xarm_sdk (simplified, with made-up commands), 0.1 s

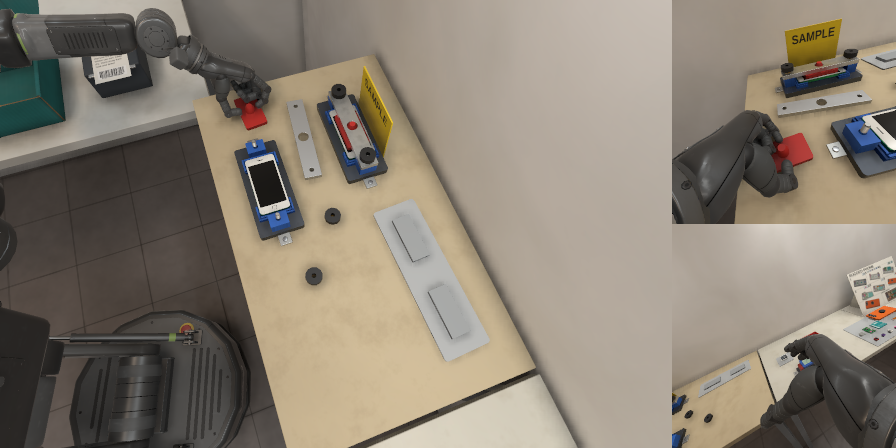R 384 -201 1164, 39 70 -60, 89 -44 7, 96, tips 15 -12 123, 21 106 124, 4 106 125, -13 107 122, -28 104 102. L 386 573 855, 20 -42 -89, -92 -39 -3, 17, tips 17 -24 106, 17 -70 108, 6 -43 74, -10 -40 66, -21 -40 60. Camera 525 40 1525, 5 37 -93, 100 -6 3
right.set_servo_cartesian([384.0, -200.9, 1164.0, 172.8, -53.0, 69.5])
right.set_gripper_position(850)
right.move_thumb(14.9, -12.0, 123.1)
right.move_index(21.1, 105.7, 124.2)
right.move_middle(3.9, 106.3, 125.3)
right.move_ring(-12.6, 106.7, 121.6)
right.move_little(-28.2, 104.4, 102.2)
left.set_servo_cartesian([386.0, 573.4, 855.2, -178.3, -27.5, -67.9])
left.set_gripper_position(152)
left.move_thumb(16.9, -24.4, 106.1)
left.move_index(16.9, -69.7, 107.5)
left.move_middle(6.3, -43.5, 73.9)
left.move_ring(-10.0, -40.4, 66.1)
left.move_little(-20.9, -39.5, 60.0)

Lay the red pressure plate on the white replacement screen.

right.set_servo_cartesian([384.2, -200.9, 1164.0, 172.9, -53.0, 69.5])
left.set_servo_cartesian([386.2, 573.3, 854.5, -178.3, -27.5, -67.9])
left.set_gripper_position(90)
left.move_thumb(17.9, -29.2, 106.2)
left.move_index(17.9, -65.2, 107.5)
left.move_middle(6.3, -43.5, 73.8)
left.move_ring(-9.4, -40.4, 66.0)
left.move_little(-20.6, -39.5, 60.1)
